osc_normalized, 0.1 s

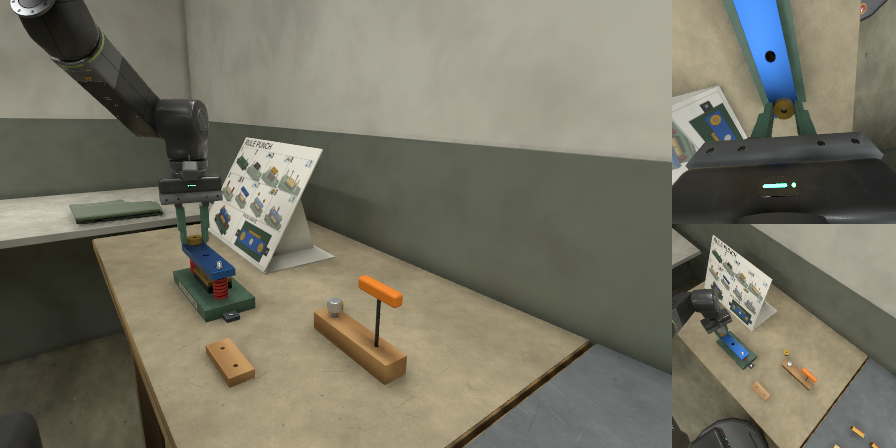R 363 453 99, 0 0 -100, -100 -7 0, 29. Base. Camera 330 -331 342, 38 88 -28, 92 -39 2

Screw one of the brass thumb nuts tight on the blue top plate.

[0.000, 0.000, 0.000, 0.000, 0.000, 0.000, 0.05, 0.000, 0.000, 0.000]
